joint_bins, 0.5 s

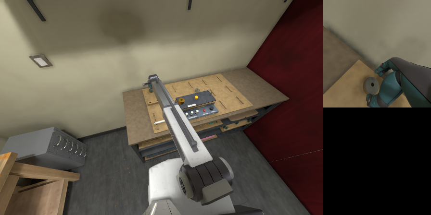R joints -13 82 266 -1 -45 2, 874 200 878, -1 0 -100, 98 20 -1, 60, tips 15 10 122, 24 85 123, 6 85 123, -8 31 78, -18 32 70. Torso joints 686. Base. Camera 28 165 1658, 60 -6 -80, -9 -100 0

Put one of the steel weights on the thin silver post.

129 123 131 129 133 127 164 128 128 128 128 128 128 128 128 128 128 128 128 128 128 128 128 128 128 128
